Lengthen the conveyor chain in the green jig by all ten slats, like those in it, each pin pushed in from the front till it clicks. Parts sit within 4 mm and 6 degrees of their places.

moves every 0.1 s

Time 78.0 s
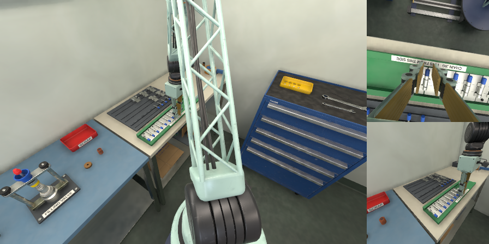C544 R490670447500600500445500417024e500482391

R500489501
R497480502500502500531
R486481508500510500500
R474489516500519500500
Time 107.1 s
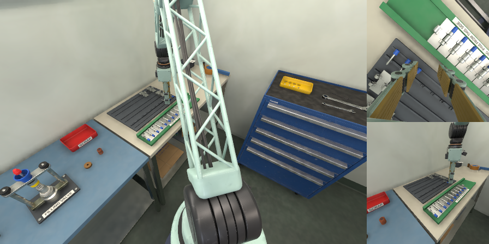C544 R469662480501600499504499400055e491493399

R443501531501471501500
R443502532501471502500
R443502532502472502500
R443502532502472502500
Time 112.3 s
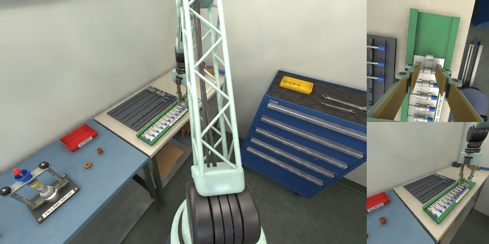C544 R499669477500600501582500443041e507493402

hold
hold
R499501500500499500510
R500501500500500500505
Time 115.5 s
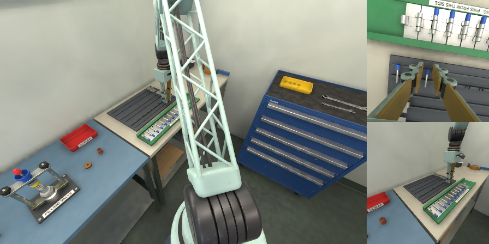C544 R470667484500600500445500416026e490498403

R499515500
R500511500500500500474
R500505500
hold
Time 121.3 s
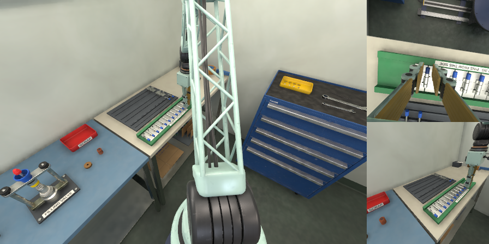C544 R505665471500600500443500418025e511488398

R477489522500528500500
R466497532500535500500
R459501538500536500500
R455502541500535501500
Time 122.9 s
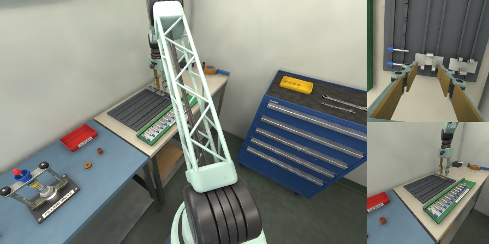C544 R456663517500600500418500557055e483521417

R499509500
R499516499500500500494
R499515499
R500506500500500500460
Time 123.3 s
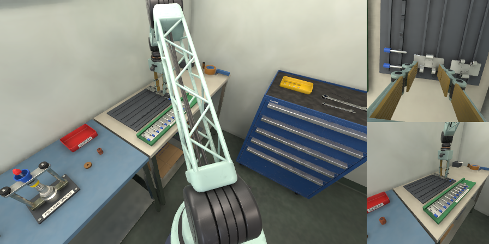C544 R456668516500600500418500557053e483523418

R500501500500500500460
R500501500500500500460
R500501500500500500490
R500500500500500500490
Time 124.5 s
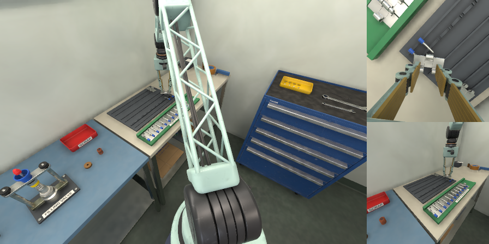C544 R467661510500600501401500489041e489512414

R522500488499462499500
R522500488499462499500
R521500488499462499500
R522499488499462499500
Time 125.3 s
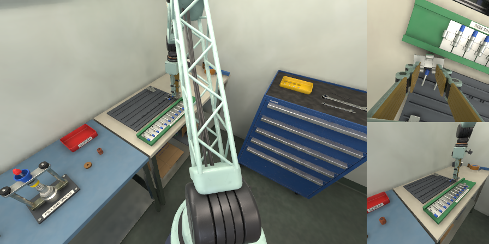C544 R486661500499600501470501405041e500503409

R522501488499462499500
R522500488499462499500
R521500488499462499500
R521500488500462500500
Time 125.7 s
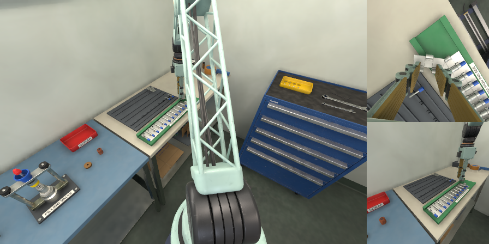C544 R495662495500600501528501404041e505499407

R522501488499462500500
R522500488499462499500
R520500489500464499500
R518500489500471499500
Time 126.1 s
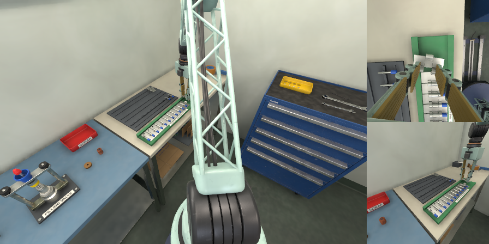C544 R504662490500600501574501433041e511496405

R515500492500479499500
R508500495499489499500
hold
hold
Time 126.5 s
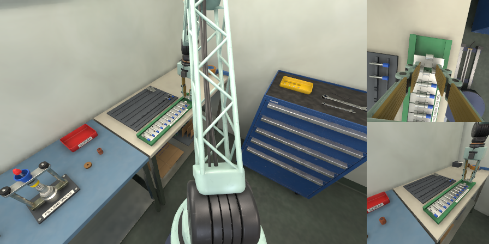C544 R507662488500600500583500444041e513495404

hold
R501507500
R501514500
R499515500
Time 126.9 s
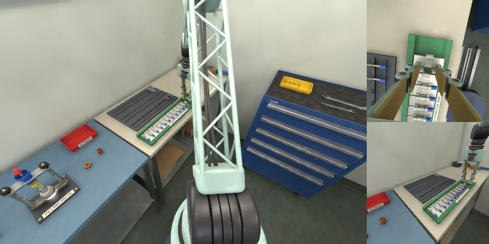C544 R507666488500600500583500443041e513496405

R496509500
R494504497501499500500
R494504494
R494502493
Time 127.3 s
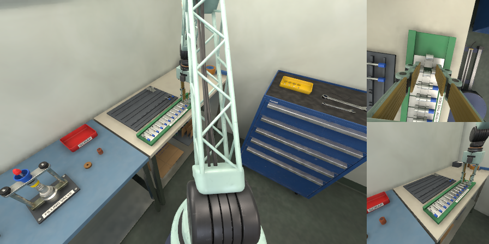C544 R505668486500600501583500444041e511497406

R495502493
hold
hold
hold
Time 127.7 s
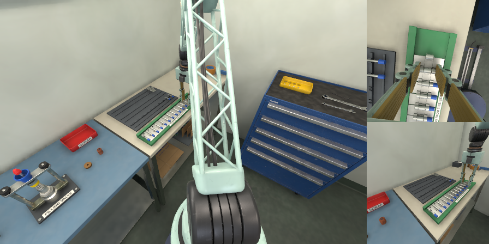C544 R504669485501600500583500444041e510497406

R499502500500500501510
R499502500500500501505
hold
R501499501
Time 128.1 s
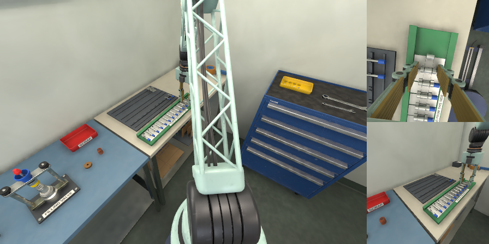C544 R504669485500600500583500444048e511497406

R501499501
hold
R500500500500500500504
hold
hold
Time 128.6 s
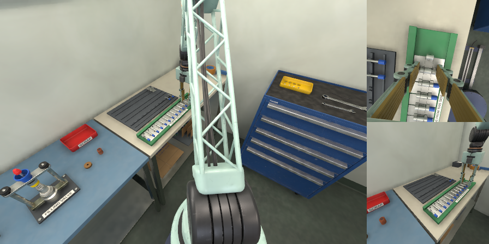C544 R504669485500600500583500444047e511497406

hold
R499494500
R499484500500501500500
R494481501500510500475
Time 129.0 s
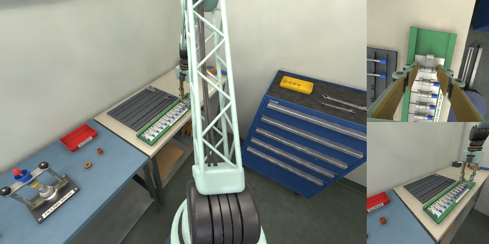C544 R504666485500600500583501444051e511495404

R486487503500524500500
R479496505499534500500
R477500506499538500500
R476503506500538500500
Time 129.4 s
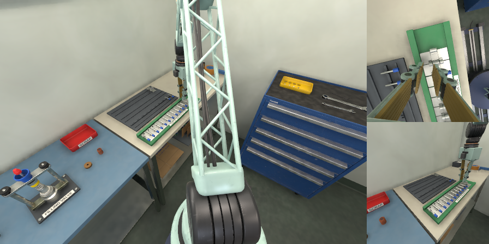C544 R497662487500600500550500413026e506495404

R476504506500538500500
R477504506500538500500
R476505507500539501500
R476504507501538501500
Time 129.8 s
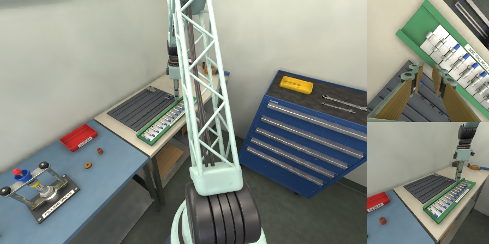C544 R486664490500600500494500400026e500498406

R477504506501537500500
R478503505500532500500
R481504505500525501500
R489502503501514501500
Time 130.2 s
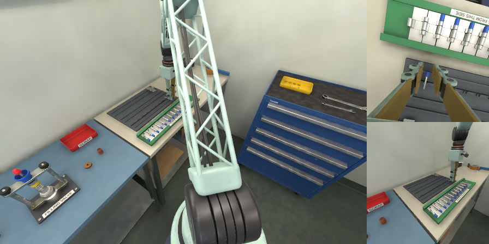C544 R477666492501600499448500414026e494502407

R496500501501505501500
hold
hold
R500509501
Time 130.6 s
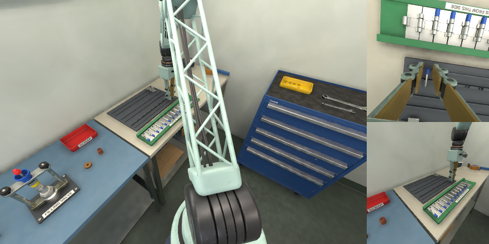C544 R476666492500600500444500417026e494501407

R500515501500499500500
R499515500
R499508499500500500474
R500503500
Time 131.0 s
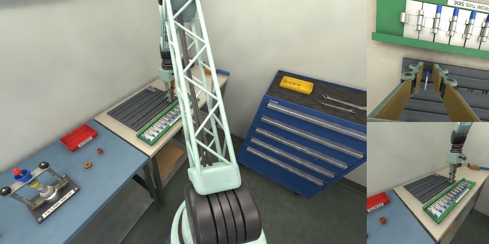C544 R476671493500600500445500416026e493504409

hold
hold
hold
hold
R500500500
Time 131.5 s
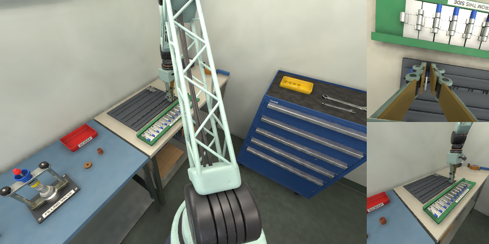C544 R476671493500600500445500417010e493504409

R501492500
R504482499
R514480494
R526486488
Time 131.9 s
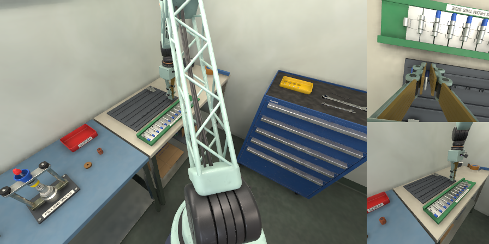C544 R478665492500600501445501417010e495500406

R540493482
R549497477
R553499476
R553500476
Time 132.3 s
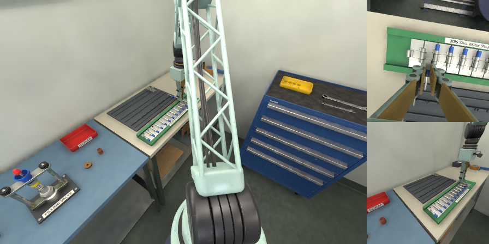C544 R498664483499600501445500417010e507492402

R553499476
R550501477
R541505481
R529510487499501498500
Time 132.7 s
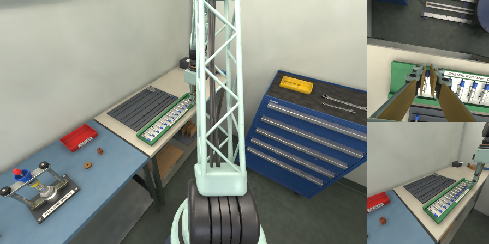C544 R518664473498600501445500417010e520488398

R515514493
R505515497
R500510500
R500504501
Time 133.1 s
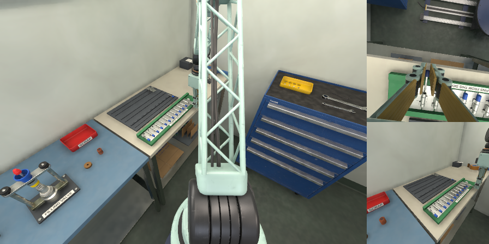C544 R523670471500600500444500417010e522490400

R500500501500500500500
hold
R499500500
R497499501
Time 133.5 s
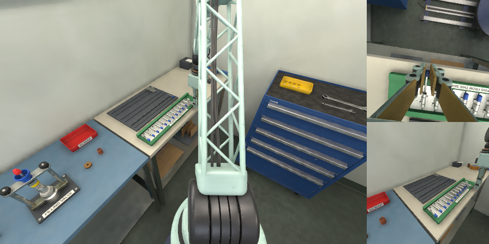C544 R522670472500600500444500417010e522491401

R493500503500501500500
R491500505
R491500506
R492500506
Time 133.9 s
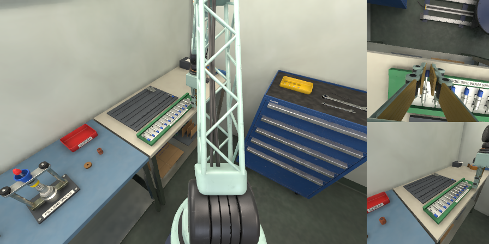C544 R519669473500600500444500417010e520491401

R492500506
hold
R498500501
hold
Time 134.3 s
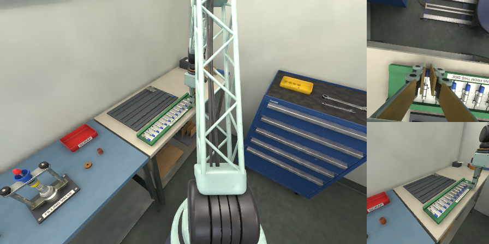C544 R517670475500600500444500417010e518492402

hold
R494500503
R488500507
R486500510500499500500
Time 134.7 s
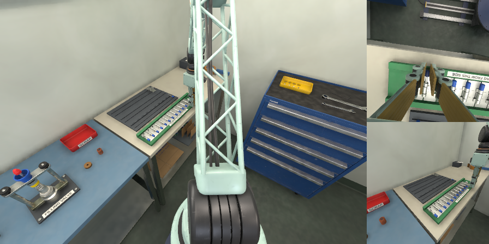C544 R515670476500600500443500418010e517493403

R487500510500498501500
R491500507501498501500
hold
hold
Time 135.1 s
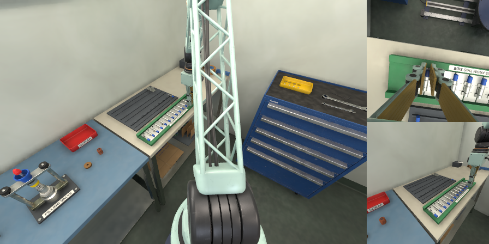C544 R512670479500600500445500417010e515494404

hold
R499500501500500500513
hold
R499500500
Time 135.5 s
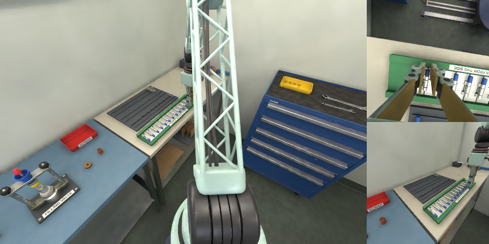C544 R512670479500600500445500417020e515494404

hold
R500498500
R499489501
R496481502500498500531
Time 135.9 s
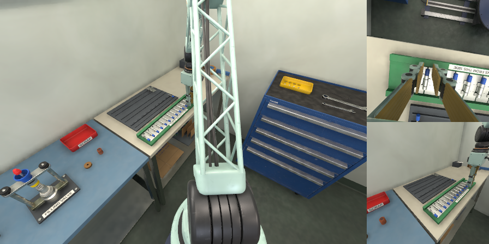C544 R511668479500600500445500417024e515493402

R486481508500490500500
R474488516500482500500
R460496524499476500500
R449500529499472500500
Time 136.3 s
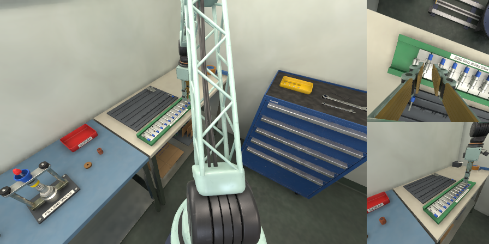C544 R501662485500600500466500406024e509493403

R444502532500471500500
R443502532501471500500
R444501533502471501500
R444502533501471501500
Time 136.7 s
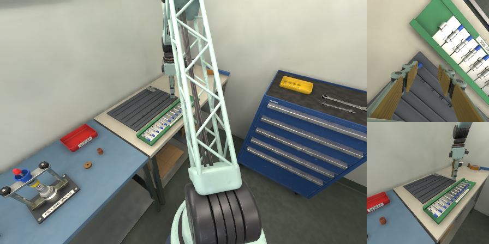C544 R477662499501600499510499400055e494504409

R445502533501471502500
R444503533502471502500
R444503533502471502500
R443502533502471502500
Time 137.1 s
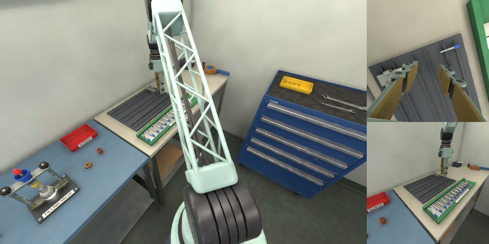C544 R453663512501600498551498414055e481519416

R448502531502472502500
R454502527502473502500
R466502521502479502500
R478502514502487501500
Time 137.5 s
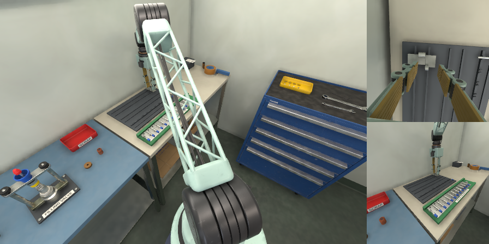C544 R433663523501600498580498440055e470536421

R491500507
R497500503502499502500
hold
R500500500501500501500
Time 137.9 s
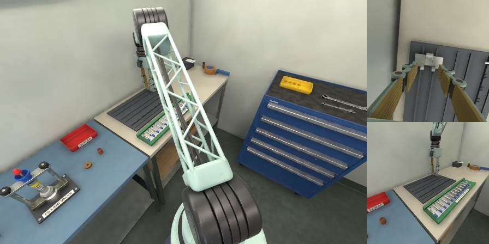C544 R430663525500600500583500444055e469538422

R500502499
R500509500
R501515501500501500494
R500514501
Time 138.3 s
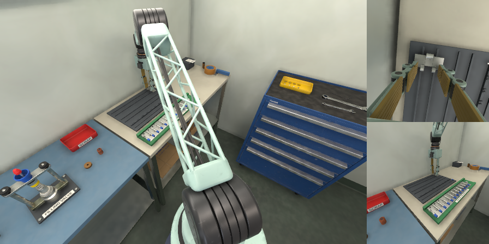C544 R431667525500600500582500443055e469539422

R500507500500500500460
R500501500501500500460
R500500500500500500460
R500500500500500500490
